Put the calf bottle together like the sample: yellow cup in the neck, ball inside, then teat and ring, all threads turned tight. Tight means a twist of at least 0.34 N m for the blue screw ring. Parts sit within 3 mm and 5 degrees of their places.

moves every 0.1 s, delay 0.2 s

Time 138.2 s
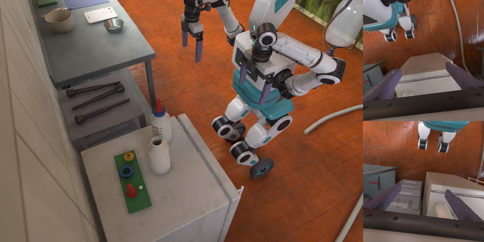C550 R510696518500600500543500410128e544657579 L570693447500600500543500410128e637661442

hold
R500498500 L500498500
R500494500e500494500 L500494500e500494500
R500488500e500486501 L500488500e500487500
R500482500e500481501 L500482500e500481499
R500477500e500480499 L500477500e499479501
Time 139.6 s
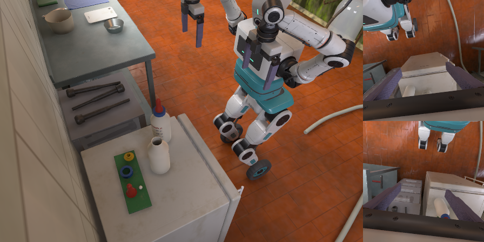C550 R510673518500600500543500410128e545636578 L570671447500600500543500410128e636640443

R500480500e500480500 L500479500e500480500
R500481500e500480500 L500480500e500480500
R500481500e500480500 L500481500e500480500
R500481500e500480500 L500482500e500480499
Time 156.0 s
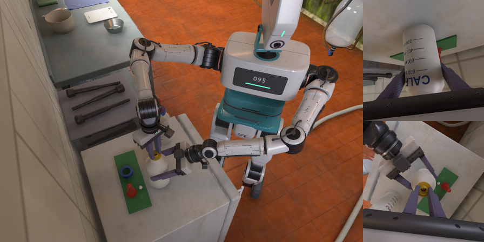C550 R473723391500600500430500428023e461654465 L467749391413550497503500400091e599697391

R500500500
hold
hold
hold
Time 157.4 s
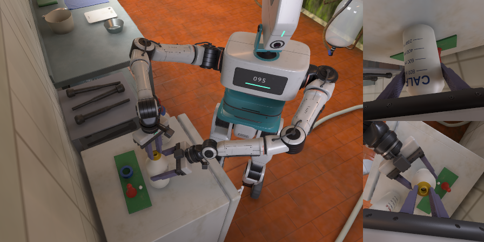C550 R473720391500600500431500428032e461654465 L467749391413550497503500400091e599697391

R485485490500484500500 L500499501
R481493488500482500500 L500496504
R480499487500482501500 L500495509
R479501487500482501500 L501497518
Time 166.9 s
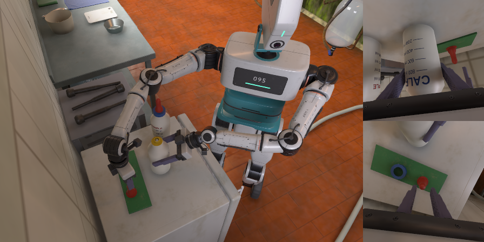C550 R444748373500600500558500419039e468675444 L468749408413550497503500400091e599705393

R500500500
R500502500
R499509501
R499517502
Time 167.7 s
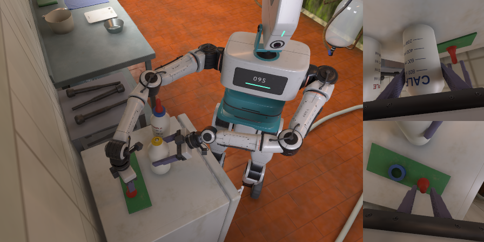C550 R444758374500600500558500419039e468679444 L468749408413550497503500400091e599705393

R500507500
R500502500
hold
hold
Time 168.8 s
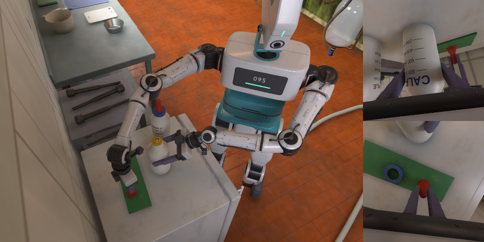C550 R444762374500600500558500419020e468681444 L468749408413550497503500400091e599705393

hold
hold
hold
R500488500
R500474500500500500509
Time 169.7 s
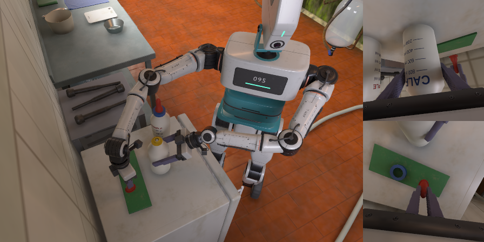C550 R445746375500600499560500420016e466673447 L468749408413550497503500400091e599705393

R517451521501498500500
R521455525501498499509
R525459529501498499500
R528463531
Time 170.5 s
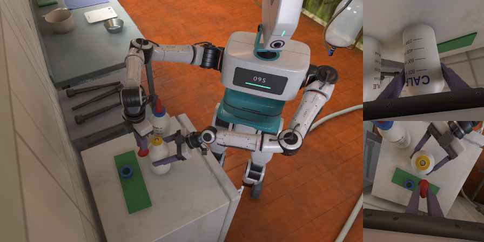C550 R464710398500600499563499423018e458656472 L468749408413550497503500400091e599705393

R520492522501499499500
R511503512501499499509
R505506505
hold
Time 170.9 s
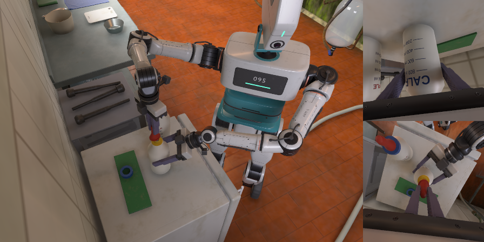C550 R473705408500600500565500424018e456655479 L468749408413550497503500400091e599705393

hold
hold
R500506499
R500511500
R499512500
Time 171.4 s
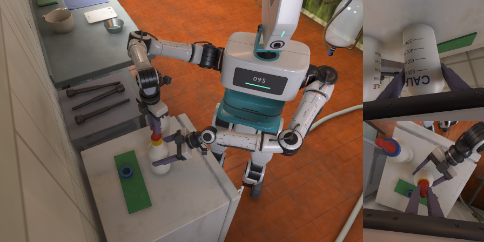C550 R473706408501600500565500424018e456656479 L468749408413550497503500400091e599705393

R499510500
R500509500
R500508500
R500509500500500500509
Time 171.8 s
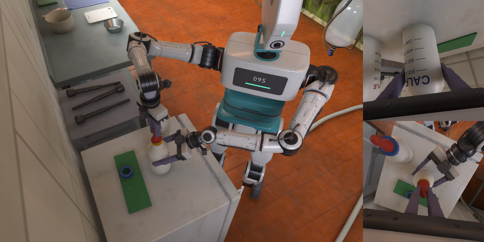C550 R473711408500600500565500424019e455657480 L468749408413550497503500400091e599705393

R500511500500500500509
hold
R499502500500500500509
R499501500500500500509
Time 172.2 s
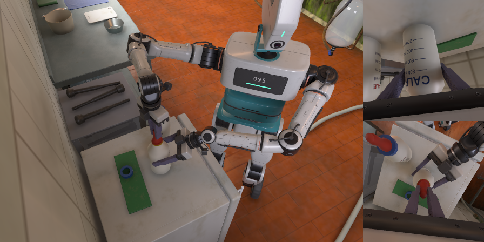C550 R473714408500600500565500424021e455659480 L468749408413550497503500400091e599705393

hold
R499501500500500500509
hold
R500501500501500500509
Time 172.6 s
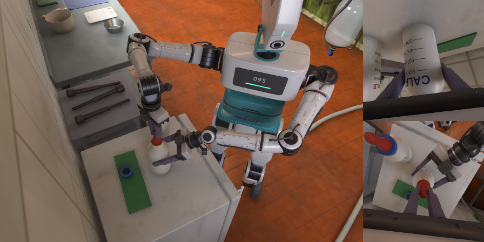C550 R473714408500600500565500424022e455659480 L468749408413550497503500400091e599705393

hold
R499501500500500500500
hold
R500500500
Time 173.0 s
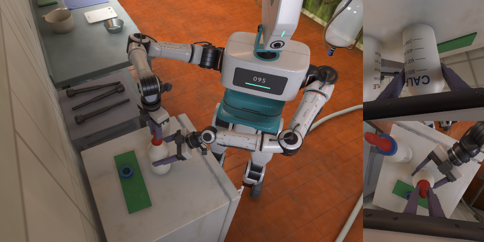C550 R473714408500600500565500424022e455659480 L468749408413550497503500400091e599705393

hold
hold
hold
R500500500500500500540
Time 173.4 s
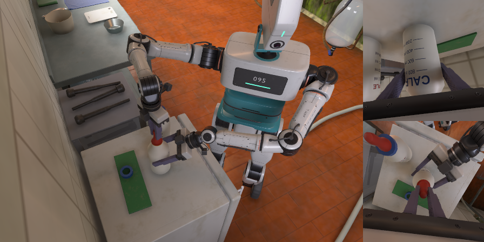C550 R473714408500600500565500424022e455659480 L468749408413550497503500400091e599705393

R500500500500500500540
R500500500500500500540
R500500500500500500540
R500500500500500500520
hold
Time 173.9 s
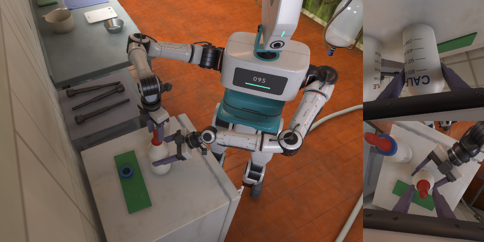C550 R473714408500600500565500424062e455659480 L468749408413550497503500400091e599705393

hold
hold
R500499500
R499491500
R498482500
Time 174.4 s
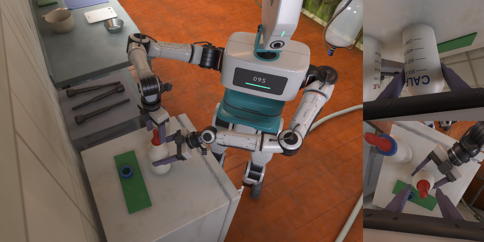C550 R473714408500600500565500424072e455659480 L468749408413550497503500400091e599705393

R487488497500499500500
R473502492500498500500
R463519490
R461531490500499500500
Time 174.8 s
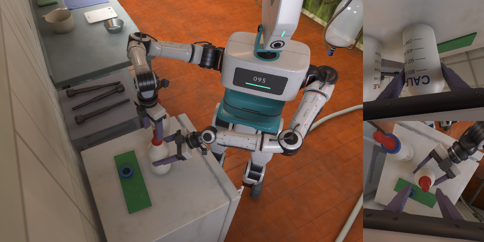C550 R468710407500600500566500425072e455658479 L468749408413550497503500400091e599705393

R462537490500498501500
R462539490500498501500e499510493
R465541490500498501500
R467542491499498501500
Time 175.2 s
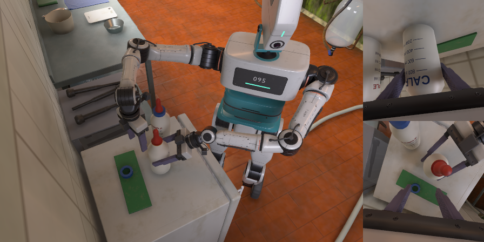C550 R451725402501600501568500427072e454663476 L468749408413550497503500400091e599705393

R472545492499498500500
R476548493499498500500
R483548495499498501500
R490546497
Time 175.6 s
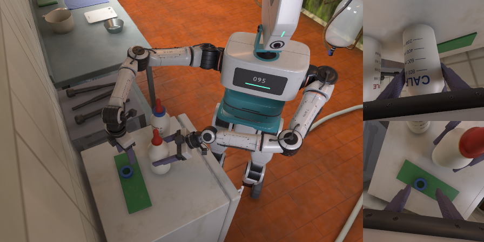C550 R438744399501600501570500429072e454671471 L468749408413550497503500400091e599705393

R496535498500499501500
R499522499
R500511499
R500504500499500500500
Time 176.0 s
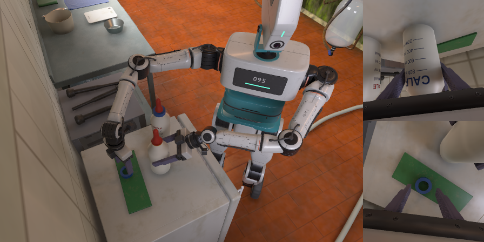C550 R435760398500600501571501430072e454677468 L468749408413550497503500400091e599705393

hold
hold
R500505500
R500512500
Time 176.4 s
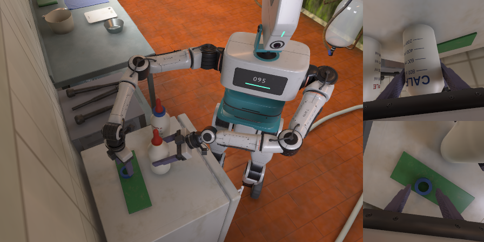C550 R435761398500600500571500430072e454677469 L468749408413550497503500400091e599705393

R500518500
R500521500
R500517500e502502496
R500510500e501500496
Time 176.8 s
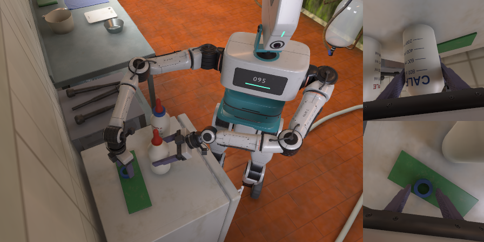C550 R435768398500600500571500430072e455680468 L468749408413550497503500400091e599705393

R500504500
hold
hold
hold
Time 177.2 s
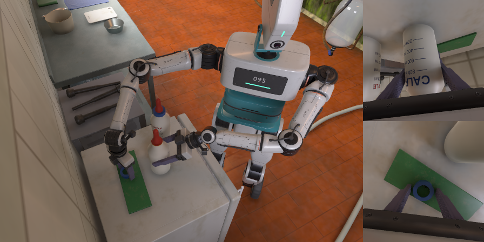C550 R435771398500600500571500430072e455680467 L468749408413550497503500400091e599705393

R500499499500500500473
hold
hold
hold
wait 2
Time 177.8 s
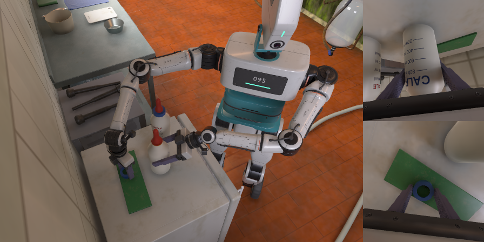C550 R435771398500600500571500430057e455680467 L468749408413550497503500400091e599705393

R500498500500499500500
R500490500500498500500
R500478500500496500500
R500464501500493500500
R500453500500491500500
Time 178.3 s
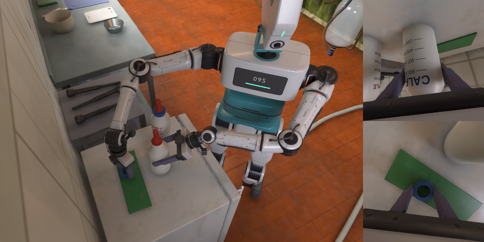C550 R435768398500600500573500432057e455678468 L468749408413550497503500400091e599705393

R500448500501491500500
R500447500501491500500
R500448500500491500500
R501448501500491500500
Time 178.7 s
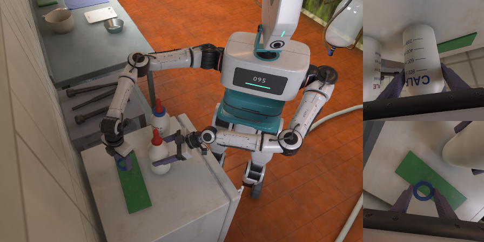C550 R435747398500600500581500442057e454671470 L468749408413550497503500400091e599705393

R504448501501490500500e505480497
R508449501501489500500e506479497
R515451504500489500500e504481501
R522454506500488500500e504482505
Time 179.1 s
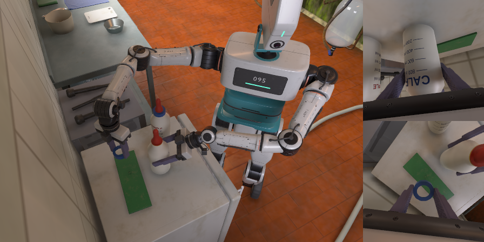C550 R436724398500600500589500454057e456663471 L468749408413550497503500400091e599705393

R530461508500488500500
R538468510501488499500
R544477512501489499500
R547484513501490499500
